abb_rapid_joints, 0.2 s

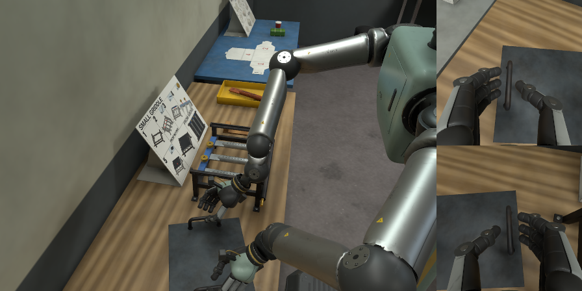R joints 81 -5 -123 79 -35 -40 -124, 595 136 75, 62 23 -75, 36 -93 1, 31, tips 0 -24 144, 23 23 146, 0 24 146, -23 24 146. L joints 77 66 -126 116 -12 -58 -142, 509 371 75, 63 23 -75, 35 -94 0, 24, tips 0 20 143, 23 -22 146, 0 -22 146, -23 -22 146. Torso joints 816. Base. Camera 388 836 933, 18 -76 -62, -97 -23 -1
T_ROB_R: MoveAbsJ [80.8,-5.1,-123.2,78.7,-35.4,-40.1,-123.8], vmax, fine, tool0;
T_ROB_R: g_MoveTo 30.8;
T_ROB_R: Set_thumb [0.0,-24.4,144.4];
T_ROB_R: Set_index [23.0,23.1,146.2];
T_ROB_R: Set_middle [0.0,24.1,146.1];
T_ROB_R: Set_ring [-23.0,24.3,146.1];
T_ROB_L: MoveAbsJ [76.6,65.7,-125.7,116.3,-11.6,-58.2,-141.6], vmax, fine, tool0;
T_ROB_L: g_MoveTo 23.8;
T_ROB_L: Set_thumb [0.0,19.7,142.9];
T_ROB_L: Set_index [23.0,-22.1,145.7];
T_ROB_L: Set_middle [0.0,-21.8,145.9];
T_ROB_L: Set_ring [-23.0,-21.8,145.8];
Set_torso [816.4];
Set_base [0.0,0.0,0.0];

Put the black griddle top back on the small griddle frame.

T_ROB_R: MoveAbsJ [78.9,-6.8,-125.0,73.3,-32.2,-37.7,-126.2], vmax, fine, tool0;
T_ROB_R: g_MoveTo 31.0;
T_ROB_R: Set_thumb [0.0,-25.4,144.4];
T_ROB_R: Set_index [23.0,24.6,146.4];
T_ROB_R: Set_middle [0.0,22.9,146.0];
T_ROB_R: Set_ring [-23.0,23.3,145.9];
T_ROB_L: MoveAbsJ [75.1,63.2,-126.0,112.1,-9.9,-56.7,-141.9], vmax, fine, tool0;
T_ROB_L: g_MoveTo 31.2;
T_ROB_L: Set_thumb [0.0,25.8,145.2];
T_ROB_L: Set_index [23.0,-23.8,146.5];
T_ROB_L: Set_middle [0.0,-24.4,146.7];
T_ROB_L: Set_ring [-23.0,-24.3,146.6];
Set_base [-0.1,0.1,0.0];
